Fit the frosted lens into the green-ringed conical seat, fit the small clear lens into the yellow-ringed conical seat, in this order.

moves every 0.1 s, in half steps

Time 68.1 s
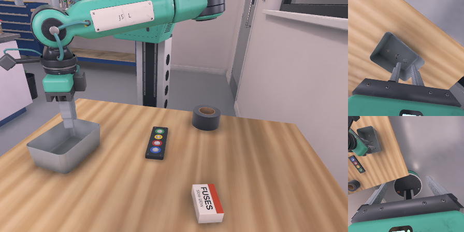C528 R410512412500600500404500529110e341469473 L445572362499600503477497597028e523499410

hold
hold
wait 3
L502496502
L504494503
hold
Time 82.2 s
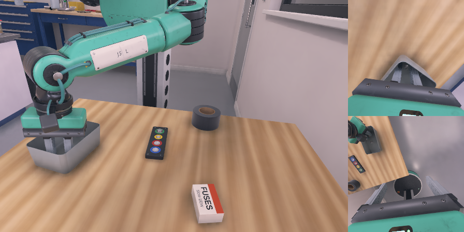C528 R410512412500600500404500529110e341470473 L445588345495600497402494480022e513515412

L500498500500500500497
hold
hold
hold
hold
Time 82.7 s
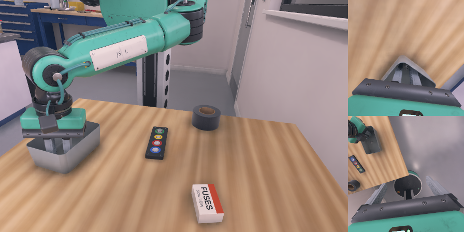C528 R410512412500600500404500529110e341470473 L445588344495600497402494480019e512515412

L501498504500500500497
hold
L502498502500500500497
hold
L500496502500500500497
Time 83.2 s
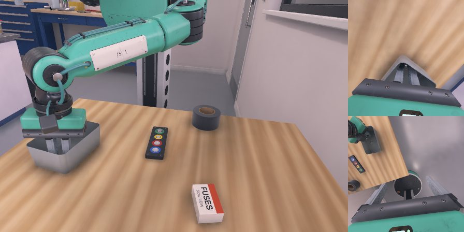C528 R410512412500600500404500529110e341470473 L445589344495600497402494479013e512515412

hold
hold
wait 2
L501490504
L503478505e500488500
L503456505e505474497
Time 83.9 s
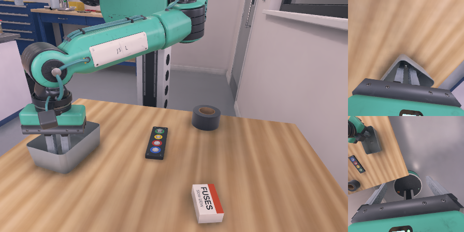C528 R410512412500600500404500529110e341470473 L445585345495600497402494479013e513514412

L505440505
L514432511496498499500
L526430517494498499500
L548442526489500496500
L566462540483500493500
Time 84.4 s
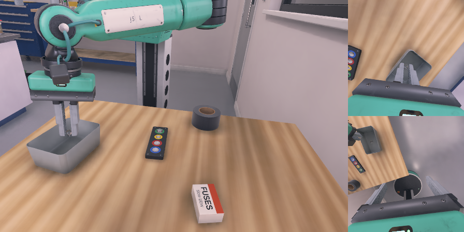C528 R410512412500600500404500529110e341470473 L453569349497599490402495479013e526504410

L589478552477498492500e616468511
L603492562473498491500
L609502565471498489500
L609512565471496489500
L603528562473496489500
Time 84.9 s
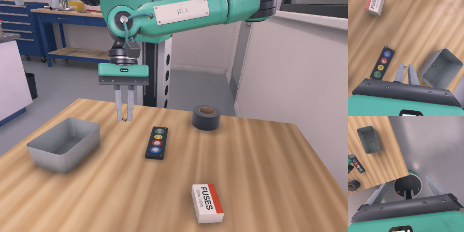C528 R410512412500600500404500529110e341470473 L481569365506593464403497478013e560498417

L596544557475498490500
L577550548481498491500
L559548536485498493500
L538540525490500496500
L522530514494500497500e507510505
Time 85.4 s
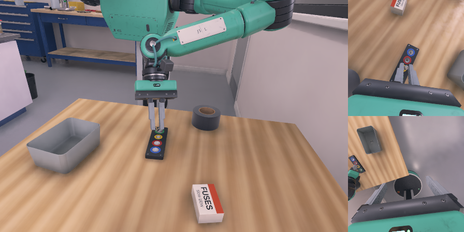C528 R410512412500600500404500529110e341470472 L498582375511586450403499477013e576503425

L509520508
L501512504
hold
hold
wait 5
L498498502
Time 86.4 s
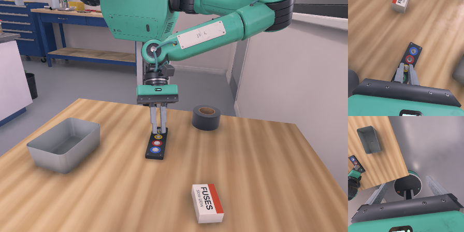C528 R410512412500600500404500529110e341470472 L498584375512586450403499477013e576504425

hold
L498498502
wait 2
L499500504
L499504504
L499506504
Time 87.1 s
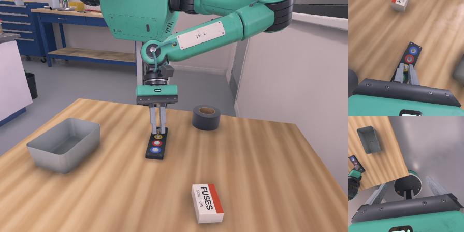C528 R410512412500600500404500529110e341470472 L498585375512586450403499477013e576504425

L500506502
L500504502
L500502502
hold
L500498502500500500508
